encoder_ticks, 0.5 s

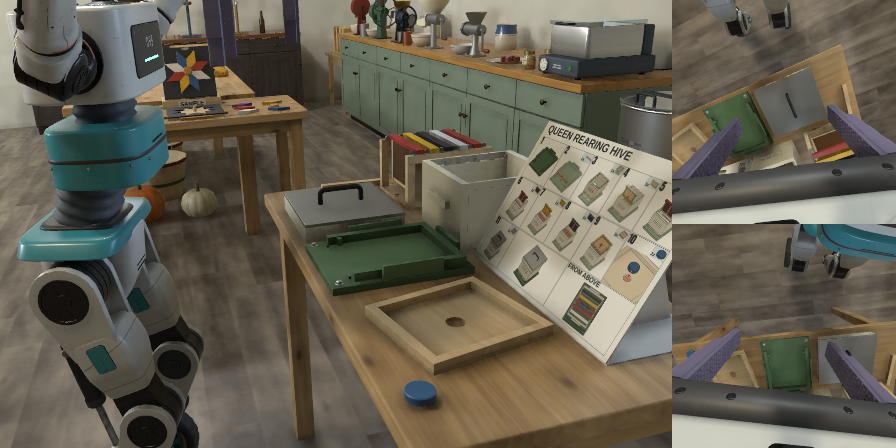R joints 151 43 -112 111 -43 98 -118, 323 -186 426, 0 0 -100, 0 100 0, 128. L joints 140 23 -111 84 -46 97 -125, 426 112 433, 0 0 -100, 0 100 0, 128. Torso joints 380. Base. Camera 503 -1306 529, 0 94 -35, 100 -1 -4
3767,2541,779,3306,1564,3159,705,128,3636,2313,786,3007,1526,3150,627,128,380,0,0,2048

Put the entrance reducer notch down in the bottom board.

3762,2534,779,3298,1563,3159,702,128,3634,2316,785,3006,1524,3150,624,128,380,3,0,1988
